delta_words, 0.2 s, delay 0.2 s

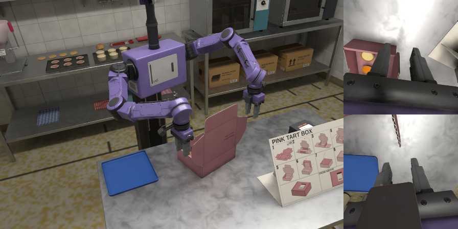R -3 758 903, 0 100 0, 59 0 -81, 38. L 354 759 1163, 0 100 0, 59 0 -81, 38. Base. Camera 1838, -4 54 84, 100 7 0

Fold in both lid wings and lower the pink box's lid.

R right 43 away 29 tipaway 0 L left 41 near 29 tipaway 1 B500500500
